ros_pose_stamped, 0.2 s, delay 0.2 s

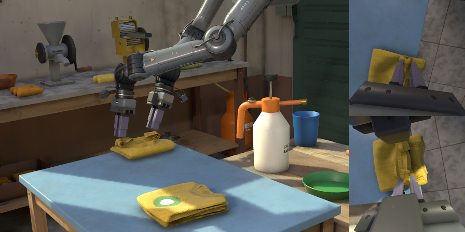R 475 104 852, 39 24 -89, 37 -92 -9, 19. L 599 149 849, 21 17 -96, 37 -92 -9, 18. Base. Camera 764 1896 1337, -20 -95 -24, -97 22 -6
right_pose: {position: {x: 0.4747, y: 0.1038, z: 0.8517}, orientation: {x: -0.956, y: -0.174, z: -0.221, w: 0.086}}
right_gripper: {position: 0.0188}
left_pose: {position: {x: 0.5989, y: 0.1493, z: 0.8493}, orientation: {x: -0.973, y: -0.184, z: -0.120, w: 0.067}}
left_gripper: {position: 0.0184}
base: {forward: 0.0000, left: 0.0000, turn_left: 0.000}

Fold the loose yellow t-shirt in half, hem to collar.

right_pose: {position: {x: 0.4752, y: 0.1039, z: 0.8538}, orientation: {x: -0.955, y: -0.176, z: -0.223, w: 0.079}}
left_pose: {position: {x: 0.5989, y: 0.1495, z: 0.8523}, orientation: {x: -0.973, y: -0.185, z: -0.122, w: 0.061}}
base: {forward: -0.0001, left: 0.0002, turn_left: 0.000}
